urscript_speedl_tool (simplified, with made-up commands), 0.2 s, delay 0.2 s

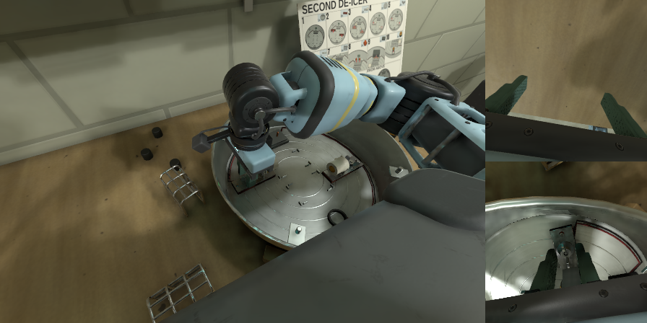R 10 376 255, 0 100 1, -48 -1 88, 28. L -465 264 -58, 1 100 0, 90 -1 43, 110. Base. Head -26 52. Camera 413, 0 78 62, 100 0 0

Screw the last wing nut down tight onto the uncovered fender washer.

right: speedl(in_tool([-0.001, 0.001, -0.009, 0.00, 0.02, -1.96]), a=5)
right: rq_move(190)
left: speedl(in_tool([0.000, 0.000, 0.000, 0.00, 0.00, 0.00]), a=5)
left: rq_move(0)
set_base([0.000, 0.000, 0.00])
set_head([0.00, 0.00])
